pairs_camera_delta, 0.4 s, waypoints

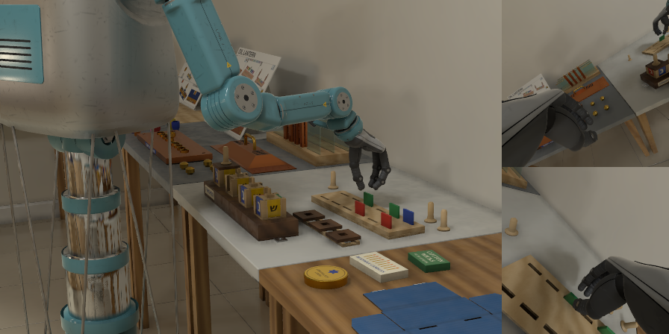R 264 37 1895, 2 97 24, 90 -12 43, 16, tips 15 32 124, 21 62 125, 4 63 126. L -362 -175 2216, 15 98 14, -85 20 -49, 12, tips 15 -33 124, 21 -60 126, 4 -61 125. Base. Camera 553, -3 -97 -23

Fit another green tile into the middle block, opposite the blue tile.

R: position x=+3 y=+5 z=+3 rotation rx=-0.5 ry=+2.0 rz=+0.1 grip=+1 thumb thumb_x=+0 thumb_y=+0 thumb_z=+0 index index_x=+0 index_y=+1 index_z=+0 middle middle_x=+0 middle_y=+0 middle_z=+0 | L: position x=+0 y=+0 z=+0 grip=-1 thumb thumb_x=+0 thumb_y=+1 thumb_z=+0 index index_x=+0 index_y=-1 index_z=+0 middle middle_x=+0 middle_y=+0 middle_z=+0 | base forward=+0 left=+0 turn_left=+0.0
